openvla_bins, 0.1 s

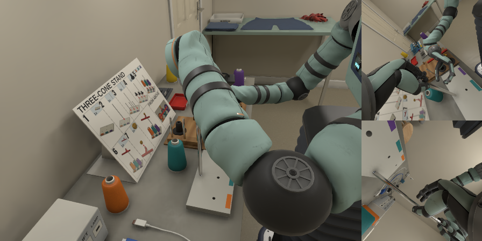R 79 42 704, -85 43 -30, 49 43 -76, 20, tips 12 23 104, 20 55 105, 5 56 106. L 51 -29 622, 7 83 55, -12 56 -82, 3, tips 12 -30 104, 18 -44 105, 3 -48 105. Base. Camera 587, -7 -83 -55

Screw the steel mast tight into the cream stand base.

128 125 133 130 140 122 62 128 128 128 128 128 128 128 128 128 128 128 128 130 156 146 0 128 132 130 128 123 129 128 127 129 128 128 128
